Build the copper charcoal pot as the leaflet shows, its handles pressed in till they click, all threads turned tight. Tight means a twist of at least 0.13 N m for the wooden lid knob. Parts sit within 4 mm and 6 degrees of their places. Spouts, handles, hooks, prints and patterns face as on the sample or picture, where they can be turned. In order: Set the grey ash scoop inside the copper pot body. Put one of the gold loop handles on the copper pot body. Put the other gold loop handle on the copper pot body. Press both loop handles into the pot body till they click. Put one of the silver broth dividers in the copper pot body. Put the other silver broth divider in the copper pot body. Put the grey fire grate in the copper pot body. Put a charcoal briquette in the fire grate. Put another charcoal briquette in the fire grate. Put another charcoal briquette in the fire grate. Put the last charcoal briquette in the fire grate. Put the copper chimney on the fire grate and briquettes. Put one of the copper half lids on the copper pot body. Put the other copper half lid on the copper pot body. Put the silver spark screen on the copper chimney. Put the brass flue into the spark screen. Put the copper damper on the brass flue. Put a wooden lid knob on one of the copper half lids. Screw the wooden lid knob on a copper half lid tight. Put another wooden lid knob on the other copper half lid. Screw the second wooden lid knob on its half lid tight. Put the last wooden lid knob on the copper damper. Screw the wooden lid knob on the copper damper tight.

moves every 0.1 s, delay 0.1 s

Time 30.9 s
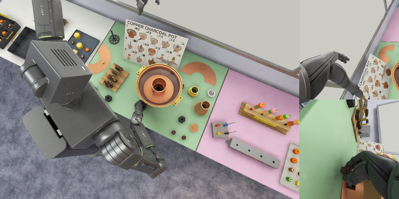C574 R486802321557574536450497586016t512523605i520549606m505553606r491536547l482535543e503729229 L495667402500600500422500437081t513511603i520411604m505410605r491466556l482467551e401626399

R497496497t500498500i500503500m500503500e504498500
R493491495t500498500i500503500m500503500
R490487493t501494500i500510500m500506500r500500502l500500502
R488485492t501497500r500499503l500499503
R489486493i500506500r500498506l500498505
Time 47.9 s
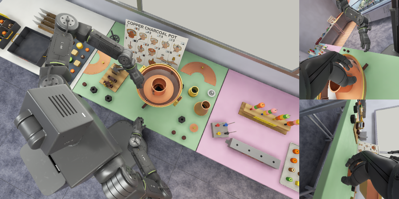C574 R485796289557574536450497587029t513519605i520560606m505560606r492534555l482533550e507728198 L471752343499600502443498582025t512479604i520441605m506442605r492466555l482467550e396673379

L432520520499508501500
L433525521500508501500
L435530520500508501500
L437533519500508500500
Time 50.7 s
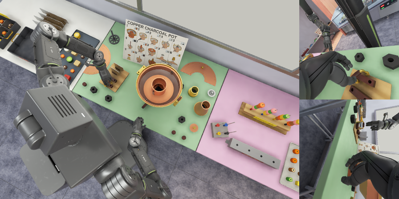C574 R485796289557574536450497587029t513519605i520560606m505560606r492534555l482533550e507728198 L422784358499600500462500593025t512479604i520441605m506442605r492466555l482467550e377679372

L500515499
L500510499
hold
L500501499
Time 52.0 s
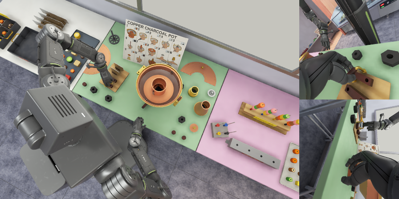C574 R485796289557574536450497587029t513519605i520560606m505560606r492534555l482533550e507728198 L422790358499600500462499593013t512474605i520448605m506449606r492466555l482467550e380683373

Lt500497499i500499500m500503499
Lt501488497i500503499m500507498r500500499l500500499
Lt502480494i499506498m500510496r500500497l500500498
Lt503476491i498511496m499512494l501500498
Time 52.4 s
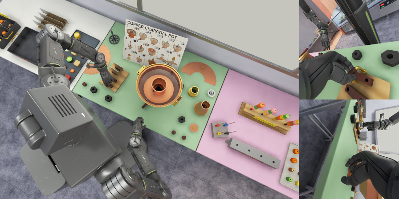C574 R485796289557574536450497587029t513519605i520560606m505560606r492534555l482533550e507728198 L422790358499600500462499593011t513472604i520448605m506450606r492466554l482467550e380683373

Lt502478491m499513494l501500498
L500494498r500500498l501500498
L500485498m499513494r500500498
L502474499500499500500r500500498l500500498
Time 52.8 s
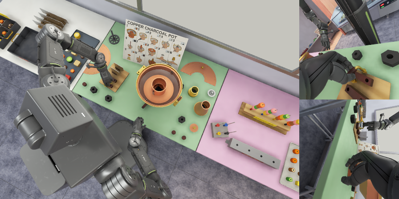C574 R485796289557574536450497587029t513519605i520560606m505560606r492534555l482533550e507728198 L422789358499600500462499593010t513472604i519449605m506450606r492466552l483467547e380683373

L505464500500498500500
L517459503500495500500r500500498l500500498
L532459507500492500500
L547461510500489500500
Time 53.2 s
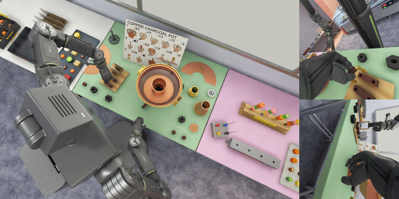C574 R485796289557574536450497587029t513519605i520560606m505560606r492534555l482533550e507728198 L427777359499600501458499591010t513472604i519449605m506450606r492466549l482467545e374676372

L555464512500488500500m498513493r499499498l500499499e517493508
L559466513500487500500
L560467513500487500500
L560468513500487500500
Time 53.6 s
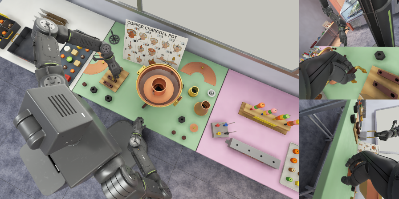C574 R485796289557574536450497587029t513519605i520560606m505560606r492534555l482533550e507728198 L445766364499600500446499584010t513472604i519449605m505450606r491466548l482466544e380674375

L560468513500488499500m499513494r500499499l500499499
L560469513500488499500e536494510
L561470513500488499500
L558473513500488500500
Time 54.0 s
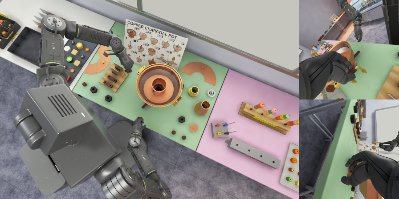C574 R485796289557574536450497587029t513519605i520560606m505560606r492534555l482533550e507728198 L463757368499600500436500577010t513472604i519449605m505450606r492465547l482465543e388674377

L554478512500489500500
L543488509500491500500
L528501506501494499500
L514508502
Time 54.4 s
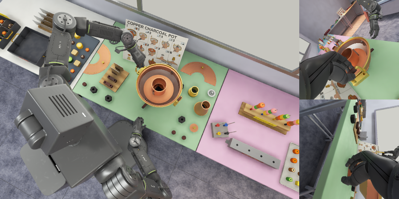C574 R485796289557574536450497587029t513519605i520560606m505560606r492534555l482533550e507728198 L481751373498600499427499568010t513472604i519449605m505450606r492465547l482465543e402672379

L505507500501498499500
L501503499
hold
hold
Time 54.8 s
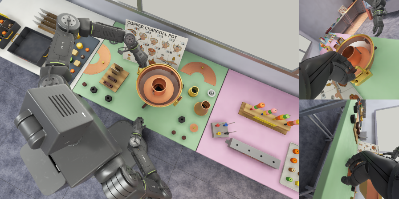C574 R485796289557574536450497587029t513519605i520560606m505560606r492534555l482533550e507728198 L482753373499600500426499567010t513472604i519449605m505450606r492465547l482465543e403674379

hold
L499500499499503499500
L499501499498505498500
L499501500498507498500
L499502500498508498500
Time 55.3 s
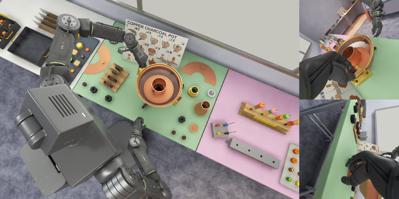C574 R485796289557574536450497587029t513519605i520560606m505560606r492534555l482533550e507728198 L482753373501600498429502570010t513472604i519449605m505450606r492465547l482465543e403675379

L499503500
L499505499t501479492r500499500
L499507499
L499508499
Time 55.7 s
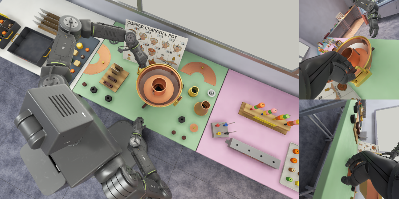C574 R485796289557574536450497587029t513519605i520560606m505560606r492534555l482533550e507728198 L482755374502600497432503573010t513472604i519449605m505450606r492464547l482465543e404676379

L500508499
L500508499
hold
hold
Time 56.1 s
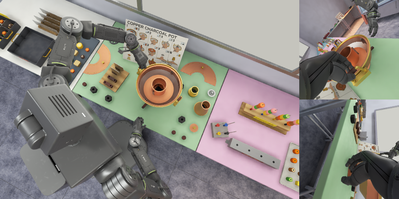C574 R485796289557574536450497587029t513519605i520560606m505560606r492534555l482533550e507728198 L482758374502600497432503573010t513472604i519449605m505451606r492464547l482465543e405678379

hold
R504490501499499501500t500504500i500495500m500496500 Lt500484494i499508497m499510495
R508480504498498503500t500506500i500493500m500494500 Lt500494498i500503499m500503498
R515464508496497506500t500506500i500493500m500494500 Lt500501500i500499500m500499500
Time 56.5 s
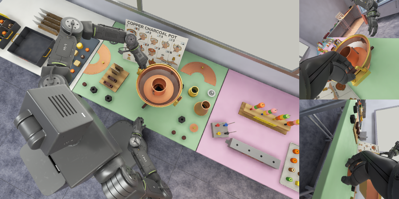C574 R486794290556575535449497586022t513522605i520556606m505557606r492534555l482533550e509727198 L482758374502600497432503573011t513473604i519449605m505450606r492464547l482465543e405678379

R520452511494495510500t500505499i500493499m500494499 L500498499t500501500i500498500
R524443512492494512500t500505499i500493499m500494499e553461513 L500495499t500501500i500498500m500498500e501495501
R526439513491493513500t500505500i500494500m500494500e556454517 L499491498t500502500i500498500m500498500
R527439514491493513500i500495500m500495500e555448520 L499488498t500503500i500497500m500497500
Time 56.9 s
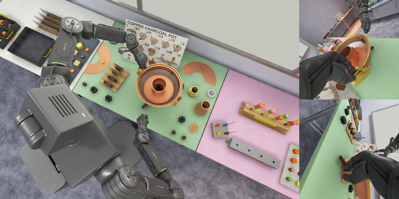C574 R493778294545583532445498583008t513528604i520548605m505550605r492534555l482533550e525716201 L482757374502600497432503573015t512475605i519446605m505448606r492464547l482465543e405677379

R528439515491493513500t500503500i500495500m500495500 L499488498i500498500m500496500r500500501l500500501
R531441517490492513500t500505500i499495500m500495500 L499489499t500501500i500499500r500501504
R536446519489492513500t500505500m500495500 L499492499i500501500m500499499r500501503l501502505
R544456524489492513500t500505500 L499494499r500502505l500501503
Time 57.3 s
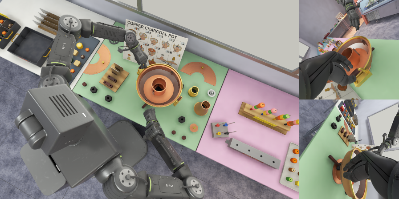C574 R501761298532591526439498579000t513532605i520543606m505544605r492534555l482533550e537703207 L482754373502600497432503573020t512477605i519445605m505444606r492465549l481465544e404676379

R551468528489493512500t500502499m500499499 Li501500500r500500503
R557478532489494512500t500506498i499496499m500497499r500500499l500500499 Lr500499503l500500501
R560484534489495511500t501511496i499494498m500495497r500500497l500500498e510465539 Lr500500502
R560484535489495512500t501508497i499495498m500496498l501500498 Ll500500501
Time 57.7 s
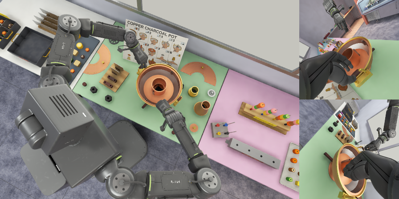C574 R520751308516598514432500573000t513535604i520541605m505542605r492534554l482533549e547678221 L482753373502600497432503573020t512477605i520445605m505445605r492465554l482467547e404675379

R556484533489494512500t501504499i500498499m500498499l501500498 Ll500500501
R548487529491493511500r500500498l501500498 Lr500500501l500500501
R539494524492494509500r500500498 Lr500501501l501501502
R526504515495496506500r500501498l500501499
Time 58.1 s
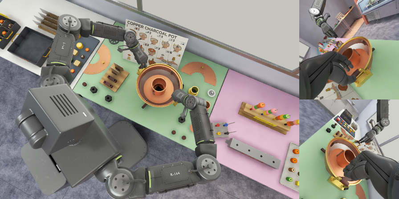C574 R535747318504600504427500569000t512534605i520539605m506541605r492534552l483533547e547679230 L482753373502600497432503573020t512477605i520445605m505445605r492466555l482467549e403675379

R514512508497498503500
R504512502
R500507499t500504498i500501500
Rr500500501
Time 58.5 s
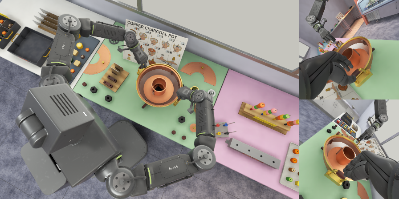C574 R540750321500600500425499567000t512534605i520539605m506541605r492535550l482534546e544683238 L482753374502600497432503573020t512477605i520445605m505445605r492467555l482468550e403675379

Rt500505498 L500499499
hold
hold
R500503498 Lt500494500i500504500m500504500
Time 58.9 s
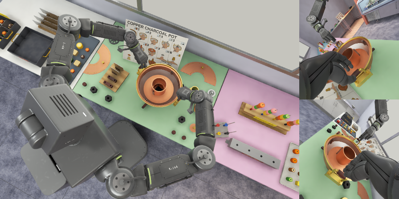C574 R540751321500600501426500567000t512534604i520539605m506541605r492535551l482534546e544683238 L482753374502600497432503573020t512477605i520445605m505445605r492467555l482468550e404675379

R499505497r500500499 L499498498
R499506497 Li500504500m500504500
R499504498 L499499498t500495500i500504500m500504500
R500503498 L499501498t500495500i500504500m500504500
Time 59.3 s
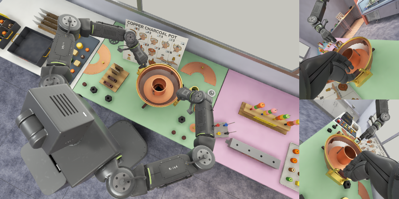C574 R540753320500600501425500567000t512534604i520539605m506541605r492535551l482534546e544684238 L482753373502600497432503573009t513471605i520449605m505450605r492467555l482468550e403675379

R500503499 L499503499t500495500i500505500m500504500
R500504499e498501504 L500504499t500495500i499505500m500504500
R499505499t500504499e498501505 L500506499t500495500i499505500m500504500
R499507498e498502505 L500507498i500505500m500505500
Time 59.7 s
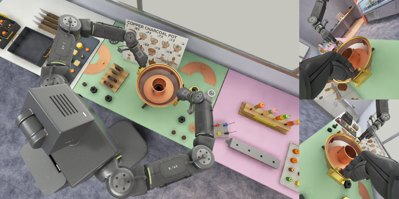C574 R540754321500600500426500567000t512534604i520539605m506541605r492535551l482534546e544685239 L482754373502600497432503573000t513466605i520454605m505454605r492467555l482468550e404675379

R499508498 L499508498t500495498i500503499m500502499
R499509498 L499509499t502480491i498510496m500508496r500499498l500499499
R499510499t501512496i499498499m499497499 L498511499t502480492r500500498l500500498
R500512499t504527486i497490495m498490494 L499513499t501486495i498505498m500505498r500500498
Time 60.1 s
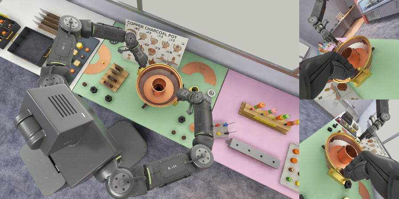C574 R540755321500600501426499567000t512533604i519539604m505539603r492535551l482534546e543685240 L482755373502600497432504573000t513464605i521457605m506456605r492466554l482467549e405676379

R501513498t507539474i495484490m498484489r500500499l500500499 L498515499t501490497i498503499m499504499r500500498l500500498
Rt508539473i495483489m498484489r500500498l500500498 Lt501491497m499503499l500499499
Rt507535478i495483490m498486491 L499514500t502490497i499503499r500499500
R502509499t506533479i496485491m498488492r500501498 L499510500
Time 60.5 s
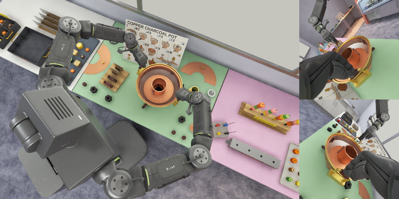C574 R539755321500600502426499567000t512537603i519539604m505537602r492535549l482534545e543686240 L482755373503600497432504573000t511465605i520458605m505457604r492466552l482467547e405677379

R502504498t506534478m498488491l500501499 L499505500
R502499498t505533479m498488492 L499500500
R502495498499500500500t506535476i495483490m498487490 L499496500t502488496i499504499m500504499
Rt506535475m498486490l500500499 L499495499
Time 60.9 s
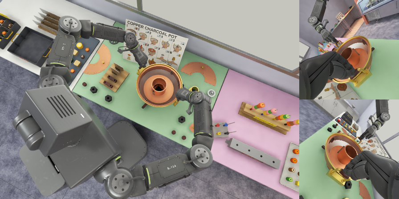C574 R540755321500600500426500567000t513538603i519540605m505538603r492536548l482535544e543686240 L482755373502600497432503573000t512463605i520457606m506456605r492466553l482466547e404676379

R500495498t506536474i494482489m498485489r499500499l500500499 Lt501491496i499504498r500500499
Rm498485490 L499496498t501494498i499503499m499503499
R498497497 Lt501495498r500501500l500500501
Lt501493498i499502499m499503499r500500501
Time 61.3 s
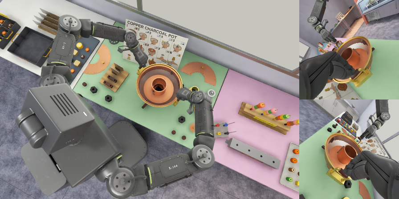C574 R540754321500600500426500567000t512538603i519538604m505538603r491536547l481535543e544685239 L482754373502600497432503573000t512464605i520459605m505457605r492466552l482466547e404676379

Ri495484491r500501500 Lt501491497i499503499
Lm500504499
Rt506533478i495486492m498487491r500501499l500501499 Lt502491497m500503498
Rt503525485i497490495m498491495r500501498l500501498
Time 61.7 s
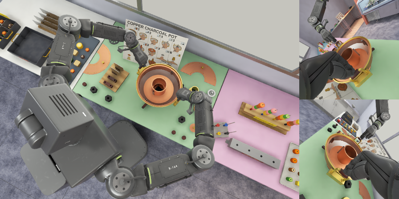C574 R540754320500600500426500567000t512538603i519538604m505538603r491536547l481535543e544685239 L482754373502600497432503573000t512463605i519459605m505457605r492466553l482466548e404676379

Rt502516491i499495497m499495498 Lt501495498i500501499m500501499r500500498l500500498
Rt500507496i501499500m499500501r500501498 Lt501497499m500501500r500500499l501500499
Rt499500499i502502501m499503502 Ll501500500
Rt499497500r500500501l500500501 Li500499500r500500501
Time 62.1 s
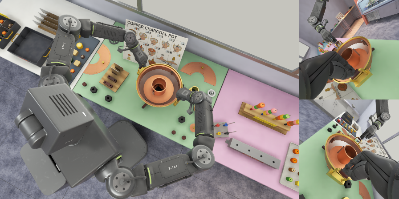C574 R540754320500600500426500567000t513539602i522541605m503539604r491537545l481536541e544685239 L482754373502600497432503573000t512465605i519460605m505457605r492466552l482466547e404676379

Rt498494501i501504501m500506502r500499501l501499502 L500500499t501501499i501495501m500497500r500500502l500500501
R499500499t498489501i501509501m500512502r500497505l501497505 Lt501508499i501489501m500492500l500500501
Rt498486501i501514501m500516501r500498506l501498505 Lt501511500i502486501m500489500r500500502l500501502
Ri500513500m501511500r500498508l500499504 Li500490499m500491500l500500501
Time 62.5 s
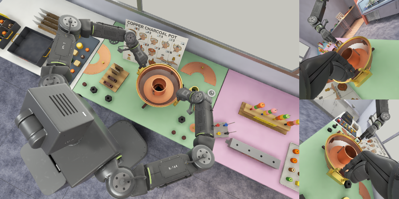C574 R540754320500600500426500567008t511529603i522547607m504550606r492534550l482533545e544685239 L482754373502600497432503573007t512470604i520452606m505450605r492466554l482467549e404676379

Rt500494501i500511500l500500503 Li500493499l500500501
Rt501498501i499504499r500500504 Lt500502500l500500501
hold
Ri499499499l500500501
R500500499i499499500l500500501 L499500498
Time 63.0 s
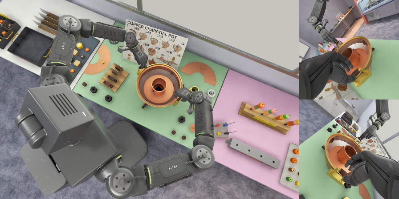C574 R540754320500600500426500567020t511523604i521556606m505556606r492534556l482533549e544685239 L482754373502600497432503573018t513476605i520445605m505445605r492466555l482467550e404676379

R500501499t501501501i499499500m501499500 L499501499
R500503499t501501501l501500501 L499503499
R499505499t501501500 L500505499
R499507498 L500507499
R499508498 L500508499
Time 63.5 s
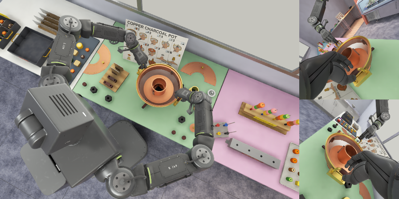C574 R540755321500600500426500567018t512524605i520555606m505555606r492534556l482533549e543686239 L482756373502600497432503573018t513476605i520445605m505445605r492466555l482467550e404677379

R499508498 L499508498
R499507499 L499507498
R499505499
L500502499
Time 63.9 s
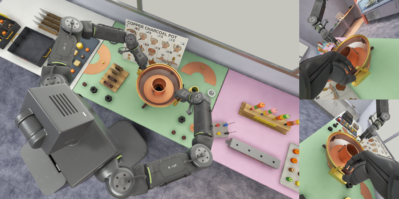C574 R540758320500600500426500567018t512524604i520555606m506555606r492534556l482533549e543687239 L482758373502600497432503573018t513476605i520445605m505445605r492466555l482467550e405678379

hold
hold
hold
Rt500503500i500495500m500496500 Lt500496500i500503500m500503500
Rt500505500i500494500m500494500 Lt500494500i500504500m500505500
